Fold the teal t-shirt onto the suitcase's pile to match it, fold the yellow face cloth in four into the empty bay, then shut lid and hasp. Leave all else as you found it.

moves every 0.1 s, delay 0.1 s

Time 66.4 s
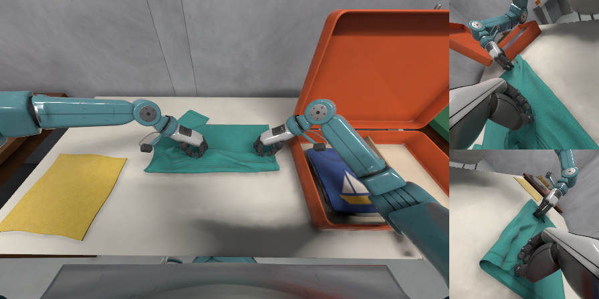C555 R540617328500600500400500509006t516538622i521558624m504562624e600586271 L474616327500600500400500492008t515464624i521441625m504440625e397539290 E500554

Rt499492503i501504502m500501501
Rt500503499i500499500m500499500
Rt502515494i499490497m500494498
Rt500499501i500498501m500496501 Lt500498500i500502500m500502500
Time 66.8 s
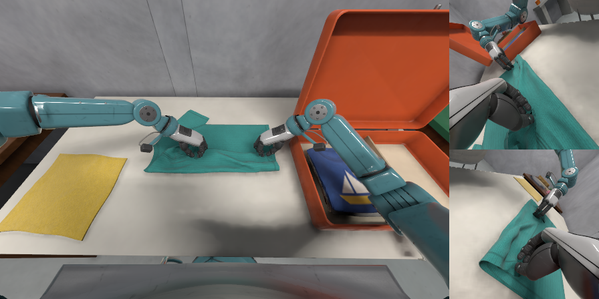C555 R540617328500600500400500509007t515538623i521559625m504560625e600586271 L474616327500600500400500492008t515465624i521442625m504442625e397539290 E500554

R499500500t500500501i500501500m500500501 Lt501494498i500502499m500502499
Rt501511496i500492497m500497499 L499500499t502484495i499509497m500505498
Rt503526487i499483492m500492495 Lt503477490i499514494m500508496
Rt502519491i499487495m500493497 L500500500t502482492
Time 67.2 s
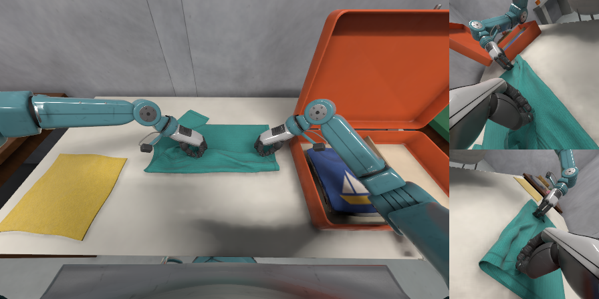C555 R540617328500600500400500509000t515546622i521554624m504556624e600586271 L474616327500600500400500492000t516456622i520447624m504446624e396539290 E500554

Rt500492503i500504501m500504502 Lt502487494i500510496m500503498
Rt502504499i500495498m500500501 Lt504478488i499517492m501505497
R499500500t504519490i499485493m501494497 Lt505471482i498522488m501508496
Rt506533479i499476488m501488494 Li498523488
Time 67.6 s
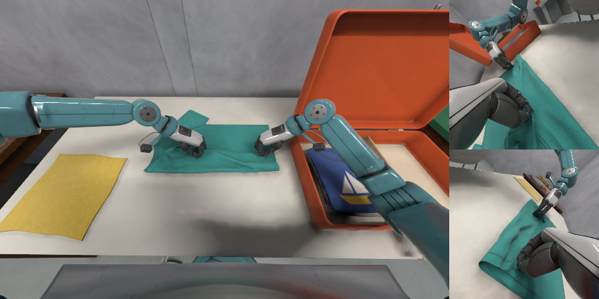C555 R540617328500600500400500509000t515546622i521555624m504555624e600586271 L474616327500600500400500492000t515452620i522447624m505450621e396539290 E500554

Rt501494503i501503502m500501502 Lt505473483
Rt501495504i501500502m500499503 Lm500506497
Ri501498501 Li498524487
Rt500501501i500495500m500495500 Lt506474484i498525487m500507497
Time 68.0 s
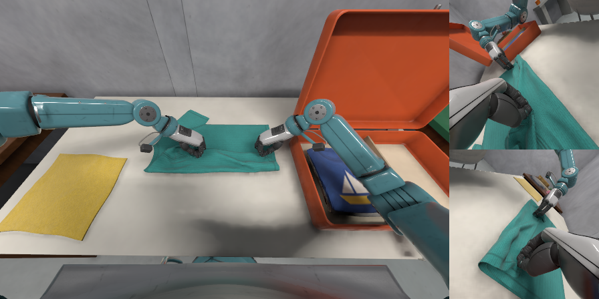C555 R539617328500600500400500509000t515545623i521556625m504553625e600586271 L474616327500600500400500492000t514449619i521446624m505452621e396539290 E500554

Rt500504500i500494499m500494499
Ri500493499
Ri500493498 Lt506474483i497524487
Rt502516493i498488495m500494496 Lm502506497
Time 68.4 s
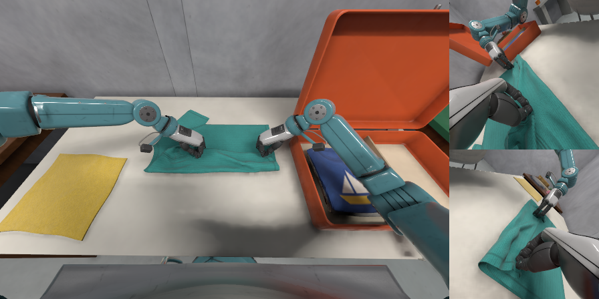C555 R539617328500600500400500509000t515543625i522553626m504549626e600586271 L474616327500600500400500492000t514448619i522448624m503453621e396539290 E500554

Rt504534484i497477489m501487493 Li497524487
Rt507545473i496470483m502483490
Rt508543475
hold
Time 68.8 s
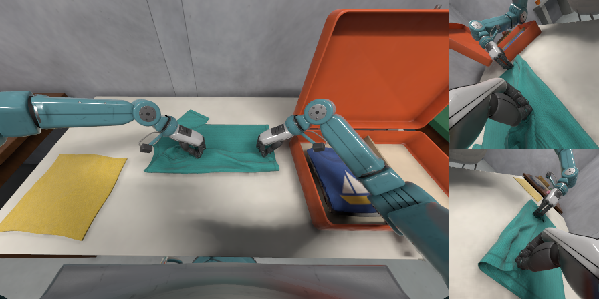C555 R539617328500600500400500509000t513548624i521550626m504547625e600586271 L474616327500600500400500492000t515448619i522447625m505453622e396539290 E500554

hold
Lm500507496
hold
hold
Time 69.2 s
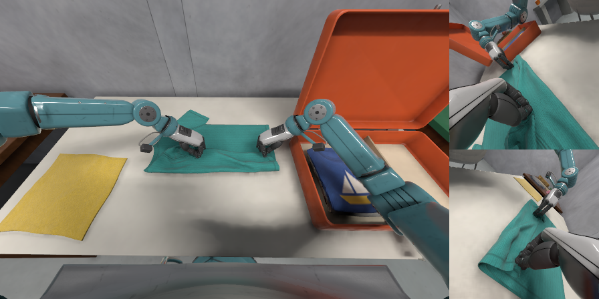C555 R539617328500600500400500509000t513549623i522548625m503547625e600586271 L474616327500600500400500492000t515448619i522447625m504453621e396539290 E500554

Lt506474483i497525486
Rt507535479i496476486m502487492 Lt505477486i497523488m501505497
Rt505518491i498488494m501496496 Lt503491496i498512494m500499500
Rt503496499i500505500m501506499 Lt501508503i499500499m500493503
Rt502488501i500509501m500509501 Lt501515505i500496501m499490504
Ri499505500m500507500 Li500498500
